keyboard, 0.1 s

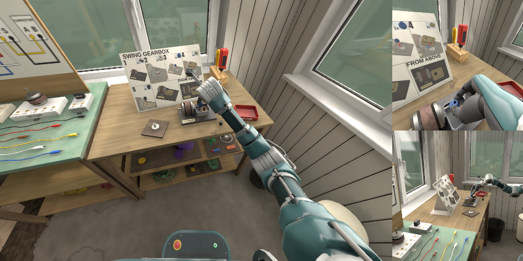R 21 420 556, -40 86 33, 61 -2 80, 1, tips 15 35 124, 16 58 125, 6 44 67, -9 40 59, -21 41 53. Base. Camera 1272, 0 76 65, 100 0 0

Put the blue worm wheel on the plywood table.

> r9 x1 middle 0 0 -1
